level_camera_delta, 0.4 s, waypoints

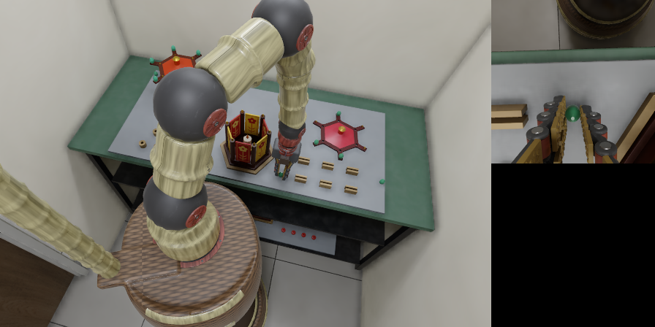R 153 1001 596, 0 100 0, -97 -1 23, 16. Base. Camera 1039, 1 84 54, 100 -2 0

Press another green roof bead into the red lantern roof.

R502487501500500500484 B500500500
